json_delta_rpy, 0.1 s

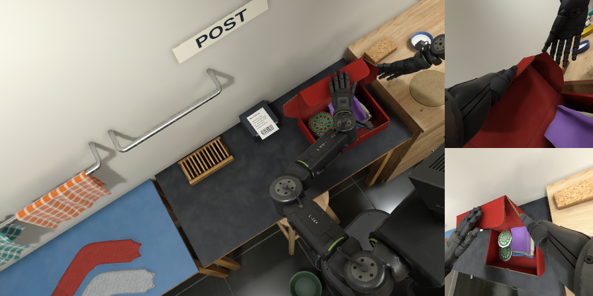R 418 -350 225, -4 94 -32, 76 -18 -63, 26, tips 47 87 63, 23 122 80, 4 129 85, -15 121 82, -33 103 72. L 494 -228 201, 34 -35 -88, -62 62 -48, 25, tips 47 -87 62, 22 -120 82, 4 -129 86, -15 -122 82, -33 -103 72. Base. Camera 138 340 1502, 38 -10 -92, -67 -72 -19

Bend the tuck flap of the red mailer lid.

{"right": {"position": {"x": -0.4, "y": 2.2, "z": -0.1}, "rotation": {"roll": -0.4, "pitch": -0.2, "yaw": -0.8}, "grip": 0.29, "thumb": {"thumb_x": -1.5, "thumb_y": 0.3, "thumb_z": -0.6}, "index": {"index_x": -0.8, "index_y": -0.7, "index_z": 1.6}}, "left": {"grip": 0.12, "ring": {"ring_x": 0.1, "ring_y": 1.3, "ring_z": 0.3}}}
